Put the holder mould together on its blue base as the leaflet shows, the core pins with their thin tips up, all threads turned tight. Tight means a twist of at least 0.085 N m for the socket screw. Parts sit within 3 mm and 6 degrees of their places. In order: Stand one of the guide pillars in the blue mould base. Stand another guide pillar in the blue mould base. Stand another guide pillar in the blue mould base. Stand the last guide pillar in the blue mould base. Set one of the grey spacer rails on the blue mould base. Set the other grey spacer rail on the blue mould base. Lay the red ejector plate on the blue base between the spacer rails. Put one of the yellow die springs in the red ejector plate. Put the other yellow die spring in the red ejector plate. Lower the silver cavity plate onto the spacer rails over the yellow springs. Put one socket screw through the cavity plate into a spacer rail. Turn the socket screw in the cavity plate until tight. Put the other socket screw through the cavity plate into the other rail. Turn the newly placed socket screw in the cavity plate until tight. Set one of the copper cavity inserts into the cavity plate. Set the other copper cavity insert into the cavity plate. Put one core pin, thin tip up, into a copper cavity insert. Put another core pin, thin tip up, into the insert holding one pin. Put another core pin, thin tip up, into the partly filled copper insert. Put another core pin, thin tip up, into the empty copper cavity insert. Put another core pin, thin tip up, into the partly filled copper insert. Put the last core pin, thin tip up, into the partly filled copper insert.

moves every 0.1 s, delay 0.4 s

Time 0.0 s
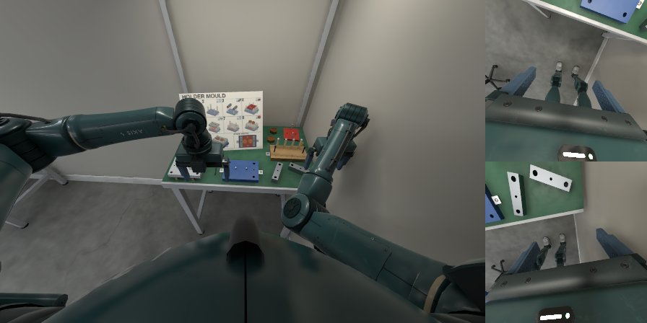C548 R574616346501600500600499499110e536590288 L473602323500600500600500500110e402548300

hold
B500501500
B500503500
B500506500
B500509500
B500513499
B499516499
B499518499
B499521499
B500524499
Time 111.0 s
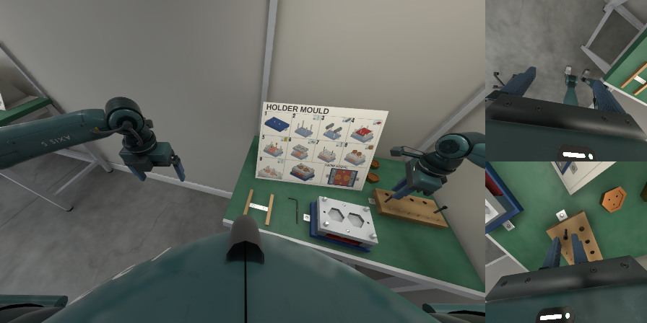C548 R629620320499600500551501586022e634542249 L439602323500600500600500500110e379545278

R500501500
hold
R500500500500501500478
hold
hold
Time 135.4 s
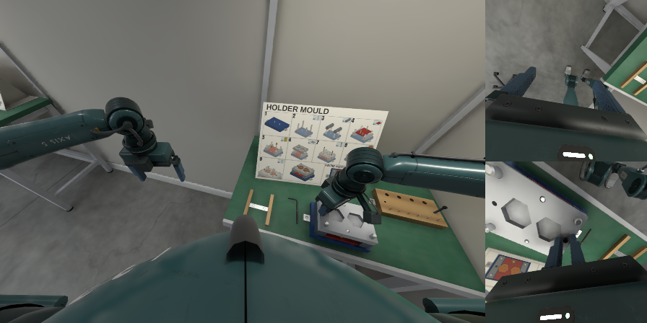C548 R564620304500600500423500436011e627544269 L439602322500600500600500499110e379545278

R500500500500520500500e501497500
R500500500499543500500
R500500500499557500500
R500500500500560500500
R500500500500560500500
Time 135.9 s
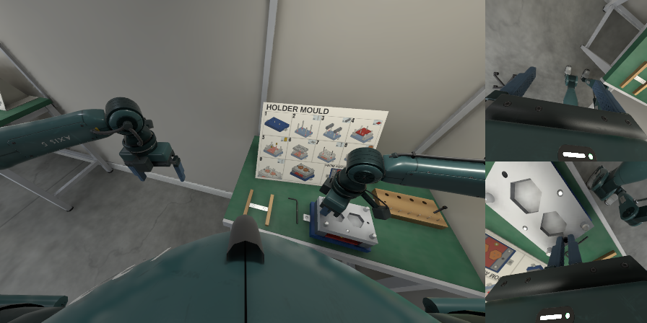C548 R564620305500600500425500434009e627544269 L439602323500600500600500500110e379545278

R500500500500560500500
R499500499500560500500e501501499
R499500500500560500500
R499500500500560501500
R499500500500560501500
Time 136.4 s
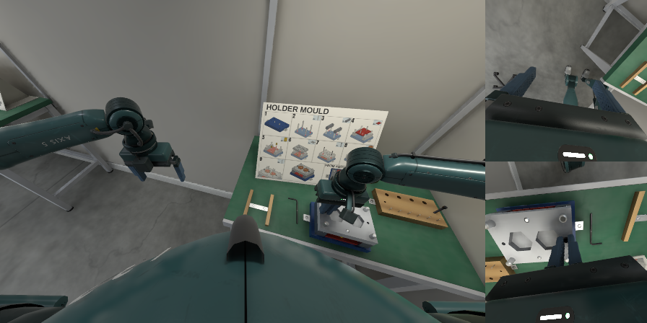C548 R564620305500600500403500525009e627545268 L439602322500600500600500500110e379545278

R499500500500560500500e500502500
R499500500499560500500
R499500500499560501500
R499500500500560501500
R499500500500560500500e500501500
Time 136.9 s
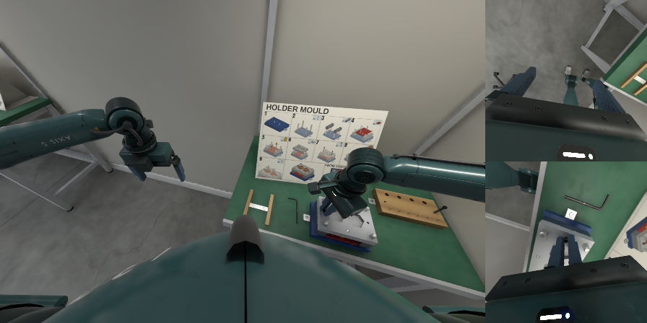C548 R564620304499600500479499598009e627547267 L439602323500600500600500499110e379545278

R499500500500560500500
R499500501500560500500
R499500501500560501500
R499500501500560501500e500501499
R499500501500560500500
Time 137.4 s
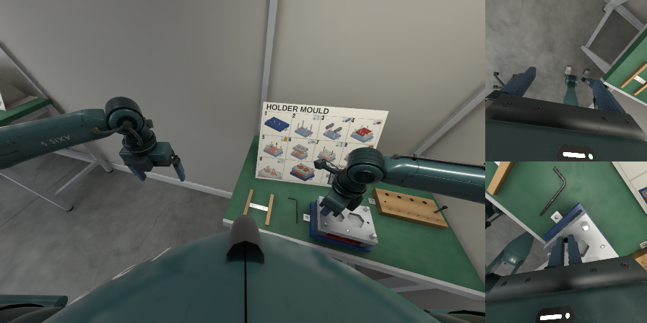C548 R564620304500600500585500553009e627548267 L439602323500600500600500500110e379545278

R499500501500560500500
R500500501500560501500
R500500501500560501500
R500500500500560500500e500500500
R500500500500560500500
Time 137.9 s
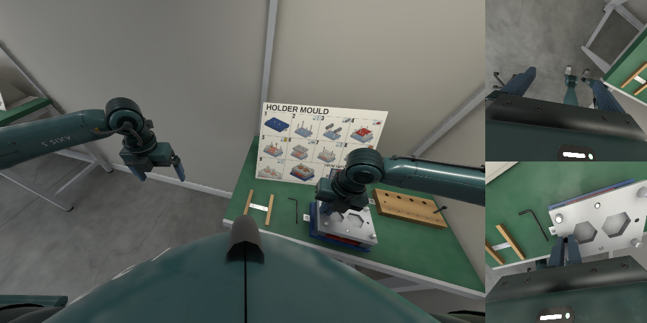C548 R564620304500600500585500447009e627550267 L439602323500600500600500500110e379545278

R500500500500558500500
R500500500500540500500
R500500500500516500500
hold
hold
